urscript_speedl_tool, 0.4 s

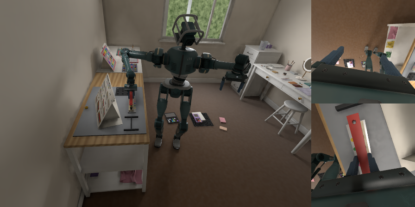R -169 801 1184, 2 99 -17, -99 0 -11, 27. L 542 506 912, 0 100 0, -99 0 13, 110. Base. Camera 906, 4 59 81, 100 -7 0

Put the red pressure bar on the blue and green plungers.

speedl(in_tool([-0.002, 0.000, 0.022, 0.00, 0.00, 0.00]), a=5) # right
rq_move(215) # right
speedl(in_tool([0.000, 0.000, 0.000, 0.00, 0.00, 0.00]), a=5) # left
rq_move(0) # left
set_base([0.000, 0.000, 0.000])
